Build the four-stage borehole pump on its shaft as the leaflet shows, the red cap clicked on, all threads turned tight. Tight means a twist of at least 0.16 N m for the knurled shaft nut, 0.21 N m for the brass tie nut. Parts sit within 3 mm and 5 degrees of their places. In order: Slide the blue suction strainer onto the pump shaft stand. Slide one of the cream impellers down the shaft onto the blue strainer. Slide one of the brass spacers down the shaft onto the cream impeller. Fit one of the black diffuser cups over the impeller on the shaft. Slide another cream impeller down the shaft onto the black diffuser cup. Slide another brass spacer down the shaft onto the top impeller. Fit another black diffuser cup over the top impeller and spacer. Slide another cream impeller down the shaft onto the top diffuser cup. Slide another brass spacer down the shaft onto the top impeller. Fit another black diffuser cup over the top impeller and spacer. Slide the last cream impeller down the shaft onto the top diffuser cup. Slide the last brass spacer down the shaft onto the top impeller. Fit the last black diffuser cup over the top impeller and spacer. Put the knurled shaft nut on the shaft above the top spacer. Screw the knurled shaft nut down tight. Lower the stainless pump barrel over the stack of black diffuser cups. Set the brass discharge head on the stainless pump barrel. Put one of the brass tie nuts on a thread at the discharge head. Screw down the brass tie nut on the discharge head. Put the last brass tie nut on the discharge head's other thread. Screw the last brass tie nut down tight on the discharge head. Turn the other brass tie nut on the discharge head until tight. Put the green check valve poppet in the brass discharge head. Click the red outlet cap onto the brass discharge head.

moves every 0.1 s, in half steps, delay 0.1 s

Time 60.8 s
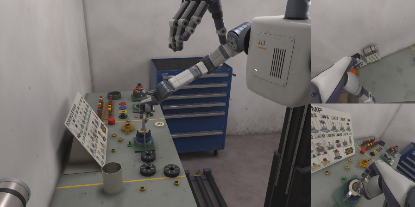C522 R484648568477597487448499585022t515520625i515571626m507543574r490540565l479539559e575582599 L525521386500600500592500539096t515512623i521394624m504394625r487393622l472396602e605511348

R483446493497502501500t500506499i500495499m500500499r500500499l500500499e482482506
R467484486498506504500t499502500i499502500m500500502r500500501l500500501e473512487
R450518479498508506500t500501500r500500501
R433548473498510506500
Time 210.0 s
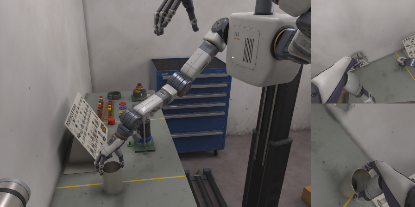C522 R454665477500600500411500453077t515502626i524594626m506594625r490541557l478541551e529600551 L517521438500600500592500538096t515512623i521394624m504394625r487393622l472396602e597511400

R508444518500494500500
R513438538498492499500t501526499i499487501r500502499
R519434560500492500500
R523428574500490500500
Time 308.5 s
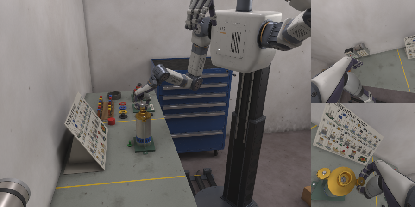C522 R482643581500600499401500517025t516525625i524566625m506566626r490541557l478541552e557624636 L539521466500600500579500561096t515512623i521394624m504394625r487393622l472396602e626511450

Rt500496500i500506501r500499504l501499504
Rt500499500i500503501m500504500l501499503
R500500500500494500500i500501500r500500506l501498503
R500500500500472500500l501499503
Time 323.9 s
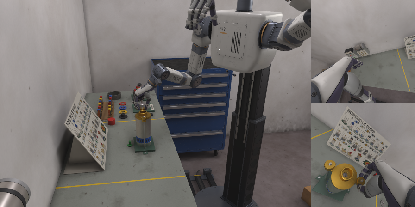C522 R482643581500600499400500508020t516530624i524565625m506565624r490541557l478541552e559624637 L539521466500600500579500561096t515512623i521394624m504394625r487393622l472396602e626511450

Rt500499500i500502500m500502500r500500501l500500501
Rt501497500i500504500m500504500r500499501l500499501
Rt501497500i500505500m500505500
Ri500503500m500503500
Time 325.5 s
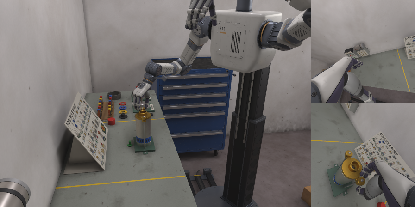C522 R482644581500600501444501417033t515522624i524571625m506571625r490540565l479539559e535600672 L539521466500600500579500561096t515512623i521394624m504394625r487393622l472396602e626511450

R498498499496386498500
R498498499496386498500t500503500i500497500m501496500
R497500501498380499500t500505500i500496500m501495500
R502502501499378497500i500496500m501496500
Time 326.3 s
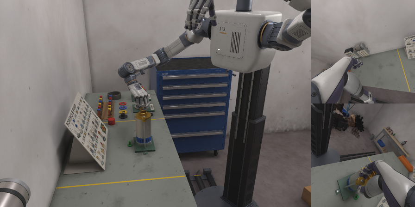C522 R482644581500600499578499437024t516528624i524567625m506566625r490540566l479539560e509591657 L539521466500600500579500561096t515512623i521394624m504394625r487393622l472396602e626511450

R499500502500518500500t500506498i500495499m500496499r500500499l500500499
R500500500500548500500t500507498i499494499r500500497l501500497
R500500500502582501500
R500500500502608501500t501507498m500495498r500500497l501501497
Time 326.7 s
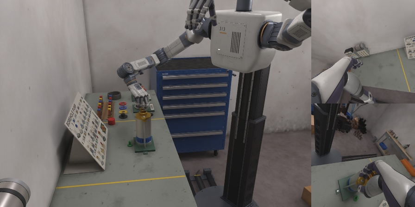C522 R482644581501600500566499424021t515529624i524565625m506566625r491540564l479539558e513591663 L539521466500600500579500561096t515512623i521394624m504394625r487393622l472396602e626511450

R500500500500620500500t501508498m499495499r499500497l501500497e566490577
R499502497499622502500t501509497i500496499m499494498l500500498e592538544
R497504497500622500500t501509498r500500497l500500498e613576510
R496502498500622500500m500493497l500500498e616590481
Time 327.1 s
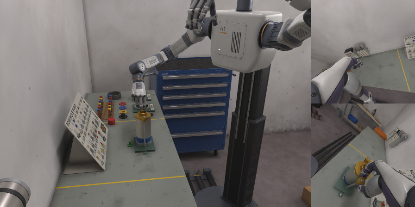C522 R482644581501600500490500400020t515530624i523564625m506566625r490540560l479539555e530596672 L539521466500600500579500561096t515512623i521394624m504394625r487393622l472396602e626511450

R497500501502624501500t501510498r500501497l500501498
R497502501501626503500l500501498e609604413
R497502501502628501500
R497502501502628501500r500501499l500501499
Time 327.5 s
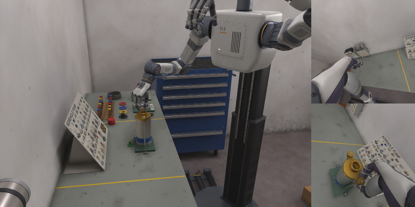C522 R482644581501600499419500442020t516530624i524564625m507566625r490541557l479540552e551616658 L539521466500600500579500561096t515512623i521394624m504394625r487393622l472396602e626511450

R497500501502616501500
R497500501502594501500e528536390
R497500501502558501500t500504499i500498500m500497499
R498500504502526501500t501500500i500501500m500501500r500499500
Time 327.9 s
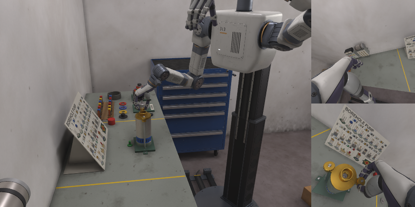C522 R482643581500600499401500511020t515529624i524564625m507566625r490542557l478541551e559625636 L539521466500600500579500561096t515512623i521394624m504394625r487393622l472396602e626511450

Rt502498500i500503500m500502500
Rt501496500i500505500m500505500
Rt500495500i500505500r500499502l500499501
Rt499495500r500501505l501497503
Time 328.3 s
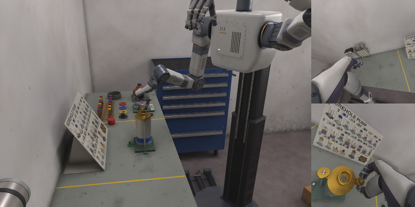C522 R482644581500600499401500517028t516526624i524568625m507569625r490541557l478541551e559625635 L539521466500600500579500561096t515512623i521394624m504394625r487393622l472396602e626511450

Rt499497500i499502500r500500505l501498505
Rm500501500
Rr500500502
R500500500500484500500r500500502l500500502
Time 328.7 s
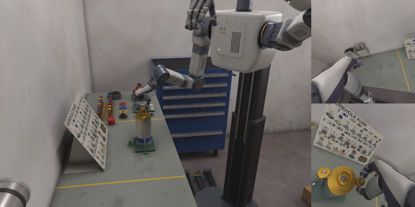C522 R482644581500600499401500517034t515522624i524571625m507571625r491541562l479539556e559625635 L539521466500600500579500561096t515512623i521394624m504394625r487393622l472396602e626511450

R498500499500458500500
R498500499500426500500r499500502l500500502e469468596
R499502502500400500500r499500502
R501502503500382500500r500500502l500500502
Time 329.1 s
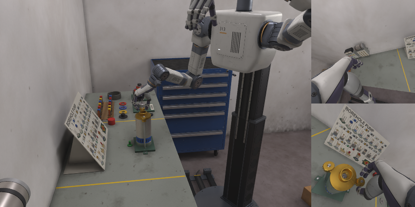C522 R481644581500600500402500481034t515522624i523571625m507571625r490541564l479539558e554619651 L539521466500600500579500561096t515512623i521394624m504394625r487393622l472396602e626511450

R501500503498378499500
R502498501498378499500
R500498500498382499500e393394571
R498498499498396499500
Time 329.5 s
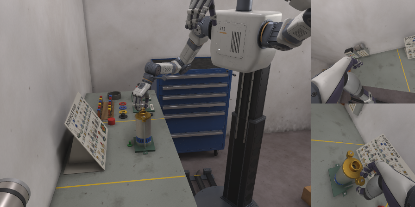C522 R482644581500600501449501414034t515522624i523571625m507571625r490541566l478539560e534599672 L539521466500600500579500561096t515512623i521394624m504394625r487393622l472396602e626511450

R498498499496414498500
R500498500496440498500
R500500500498470499500
hold
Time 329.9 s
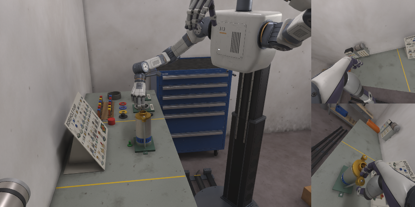C522 R482643581500600499499499400034t515522624i523571625m507571625r490541566l478539560e524591673 L539521466500600500579500561096t515512623i521394624m504394625r487393622l472396602e626511450

hold
hold
hold
R500500500
Rm500501501
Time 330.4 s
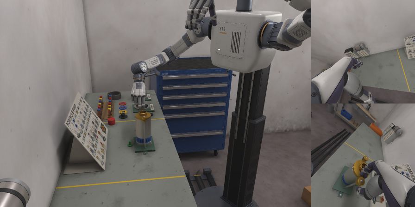C522 R482643581500600499500499400034t515522624i523571625m507571625r490541566l478539560e524591673 L539521466500600500579500561096t515512623i521394624m504394625r487393622l472396602e626511450

R502502501
R502506501
R502508501t500505500i500496500m500495500
R502508501m500495500
Rt500505500i500496500m500495500
Rt500504500i500496500m500500499
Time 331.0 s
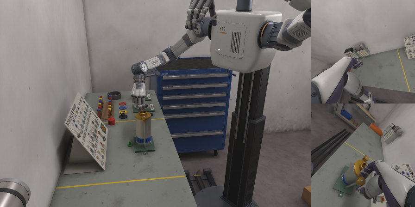C522 R482645581500600499500499400026t515526624i523567625m506567626r490541566l478539560e524592673 L539521466500600500579500561096t515512623i521394624m504394625r487393622l472396602e626511450

Rt500504500i500496500m500501500
Rt500504500i500496500m500501500
Rt500505498i500498499m500497499
Rt502517494i499492497m500491496r500500497l501501498
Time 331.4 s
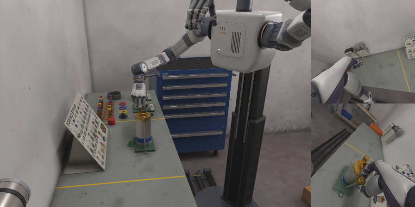C522 R482645581500600499500499400021t515530624i524565625m506567625r490541566l478539560e524592673 L539521466500600500579500561096t515512623i521394624m504394625r487393622l472396602e626511450

Rt503525491i498488496m500486495
Rt502522492m500488495r500500497l501500497
Rr500500497l501500497
hold
R500500500500504500500r500500497l500500498
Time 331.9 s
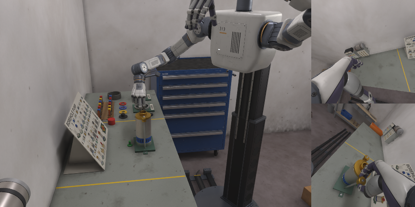C522 R482645581500600499500499400019t515531624i524564625m507566625r490541562l479539556e524592673 L539521466500600500579500561096t515512623i521394624m504394625r487393622l472396602e626511450

R500500500500512500500r500500497l500500498
R500500500500520500500
R498500499500524500500t503523491m499487495r500501497l500501498
R498500499500524500500t504527490i498487496m499485495l500501498
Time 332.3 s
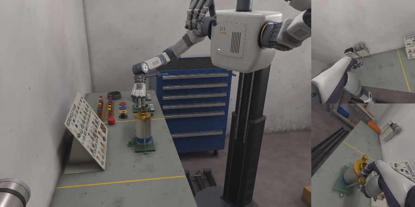C522 R482645581500600499491499400019t514531624i524563625m507566625r491541559l479539554e526592674 L539521466500600500579500561096t515512623i521394624m504394625r487393622l472396602e626511450

R498498499500522500500t505530487i498486495m499484493r499501498
R497500501500522500500t506531487i497486495m499483493r499501499l500501499
R497500501500522500500t506531486l500501499
R498500499502518501500i497486495r500501499
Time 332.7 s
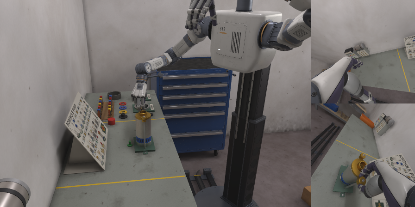C522 R482645581500600499476499403018t514531624i524563625m506566625r490542557l478541552e529594675 L539521466500600500579500561096t515512623i521394624m504394625r487393622l472396602e626511450

R497500501502510501500
R497500501500504500500
hold
hold
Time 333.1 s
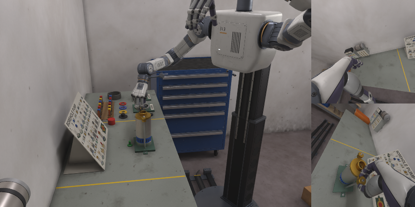C522 R482645581500600499469499405018t515531624i524563625m506565625r490542556l478541551e530594675 L539521466500600500579500561096t515512623i521394624m504394625r487393622l472396602e626511450

R498500499500512500500
R498500499500524500500e523522492
R498500499500530500500
R498500499502530501500
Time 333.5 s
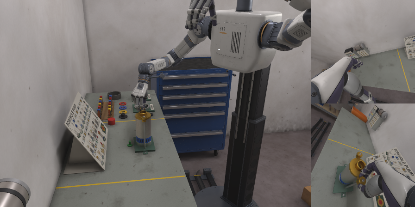C522 R482645581500600499460499408018t514531623i524563625m506565625r490542556l478541551e534598674 L539521466500600500579500561096t515512623i521394624m504394625r487393622l472396602e626511450

R497500501502520501500
Rt507531486i497485494r500501500
R497500501500502500500
hold
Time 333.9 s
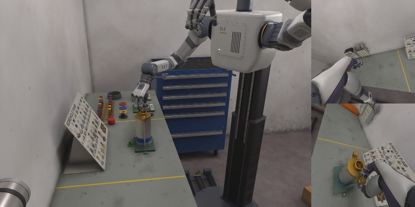C522 R482645581500600500450500413018t514532623i524563625m506565625r490543556l478541551e536600673 L539521466500600500579500561096t515512623i521394624m504394625r487393622l472396602e626511450

hold
R498498499500512500500
R498500499500524500500
R498500499500530500500
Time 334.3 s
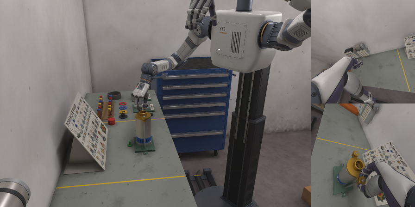C522 R482645581500600499445499416018t515531624i524563625m506565625r490543556l478541551e538602672 L539521466500600500579500561096t515512623i521394624m504394625r487393622l472396602e626511450

R498498499500530500500
R498498499500520500500
hold
R497500501502502501500
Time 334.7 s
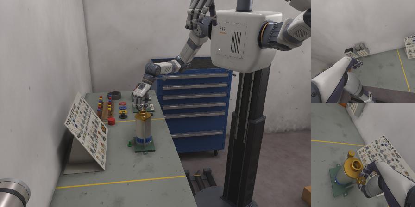C522 R482645581500600499432499426017t514531623i524563625m506565625r490543556l478541551e542606669 L539521466500600500579500561096t515512623i521394624m504394625r487393622l472396602e626511450

hold
hold
R497498501500512500500
R497498501500524500500
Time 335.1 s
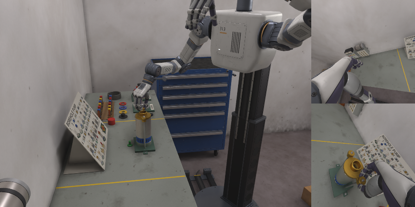C522 R482645581500600499432500427017t514532623i524563625m506565625r490543556l478541551e543606668 L539521466500600500579500561096t515512623i521394624m504394625r487393622l472396602e626511450

R497500501500532500500
R497500501500530500500t508531486i497484494m500484492
R497498501500520500500
hold
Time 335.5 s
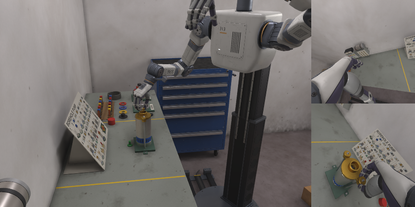C522 R482645581500600499419499441017t513532623i525563625m506565625r490543556l478541551e547611664 L539521466500600500579500561096t515512623i521394624m504394625r487393622l472396602e626511450

hold
Rt510531486
hold
R497498501502504501500
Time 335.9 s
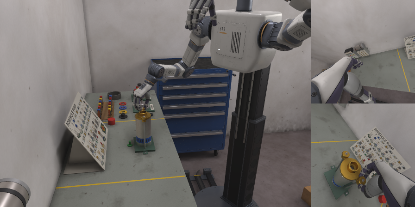C522 R482645581500600499418499442017t514532623i525563625m507565625r490543556l478541551e547611664 L539521466500600500579500561096t515512623i521394624m504394625r487393622l472396602e626511450

R497498501502510501500
R497500501500516500500
R497498501500516500500
R497498501500516500500
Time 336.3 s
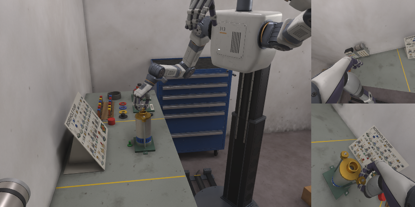C522 R482645581500600499414500448017t514532623i525563625m507565624r490543556l478541551e549613661 L539521466500600500579500561096t515512623i521394624m504394625r487393622l472396602e626511450

R497500501500516500500
R497498501500518500500
R497498501502518501500t511531487i496483494
R497498501502514501500
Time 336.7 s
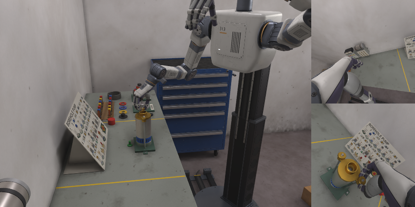C522 R482645581500600499409500458017t514532623i525563625m507565624r490543556l478541551e551616657 L539521466500600500579500561096t515512623i521394624m504394625r487393622l472396602e626511450

hold
hold
R497500501500508500500t511532486
R497500501500514500500
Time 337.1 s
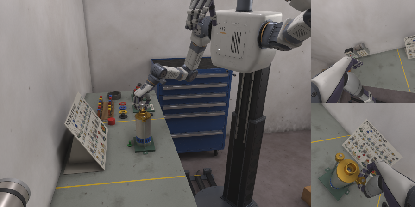C522 R482645581500600500408500462017t514531624i526562625m507565624r490543556l478541551e552617656 L539521466500600500579500561096t515512623i521394624m504394625r487393622l472396602e626511450

R497500501500516500500
R497500503500516500500
R497500503500516500500t512532485
R497498503500518500500
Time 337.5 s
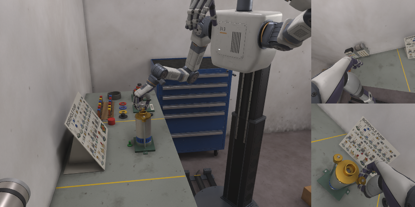C522 R482645581500600499404500471017t514531624i526562625m507565624r490543556l478541551e554619652 L539521466500600500579500561096t515512623i521394624m504394625r487393622l472396602e626511450

R497498503503518499500
R497500501502516501500
R497500503500510500500
R498498504500506500500
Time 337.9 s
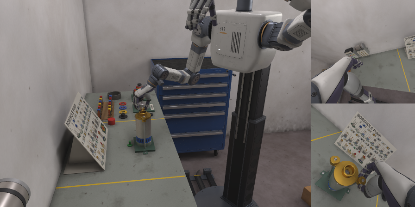C522 R482645581500600499402500481017t514531624i526562625m507565624r490543556l478541551e555620649 L539521466500600500579500561096t515512623i521394624m504394625r487393622l472396602e626511450

Rt513532485i495484493
hold
hold
R497500503500508500500
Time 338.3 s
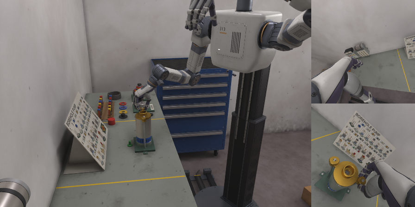C522 R482645581500600499402500482018t515531624i525562625m507565624r490543556l478541551e556620649 L539521466500600500579500561096t515512623i521394624m504394625r487393622l472396602e626511450

R497500503500514500500
R498500504502518501500
R498500504502518501500
R498500504500518500500
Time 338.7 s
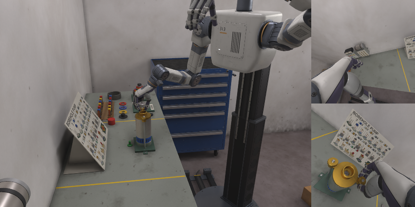C522 R482645581500600499400500490018t515531624i525562625m507565624r490543556l478541551e557622645 L539521466500600500579500561096t515512623i521394624m504394625r487393622l472396602e626511450

R498498504500518500500
R498498504501518498500
R498500506503520499500
R499500508503518499500t492525489i497486495m499483494
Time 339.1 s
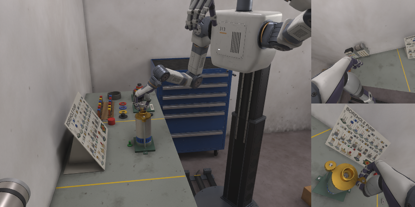C522 R481645580500600499400500501000t529549617i523559624m506563624r490543556l478541551e558623640 L539521465500600500579500561096t515512623i521394624m504394625r487393622l472396602e626511450

R508498507500516500500t490509497
R513498505500510500500i499487496m499489496
Rt491510496i499486496m499488495
Rt491510495i499485495m499487494
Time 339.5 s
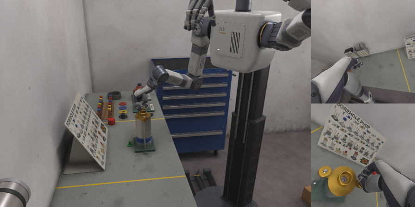C522 R480645581499600499401499511000t529554616i522558624m506558623r490543556l478541551e558624638 L538521466500600500579500561096t515512623i521394624m504394625r487393622l472396602e626511450

Rt491511494i498485494m499486494
Rt491513494i498484494m499486494
Rt492509496i498487495m500489495
Rt490492503i500499499m501500499r500498504l500499501
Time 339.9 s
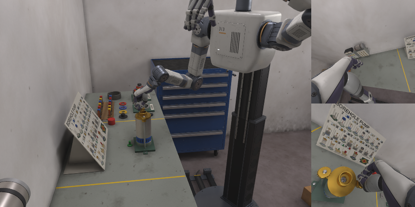C522 R480644581499600499401499511000t529554617i522557625m504556624r490543556l478541551e558624638 L538521466500600500579500561096t515512623i521394624m504394625r487393622l472396602e626511450

R514502503t487473507i501511500m501512501r500496506l501498506
Rt490469508i501514501m501516502r500498505l501498507
Rt487461508i501513501m501516501
Rt485460506m500507500r500500502l500500503
